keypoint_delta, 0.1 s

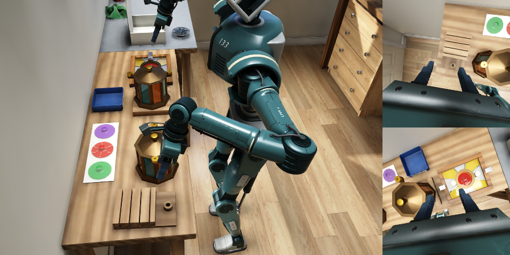R -166 764 1428, -39 92 2, 5 0 100, 60. L -87 771 645, -32 93 -15, -3 14 99, 60. Base. Camera 1033, 0 69 73, 100 0 0

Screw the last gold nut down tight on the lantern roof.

R500500500 L506495491472490493517506500 B500500500
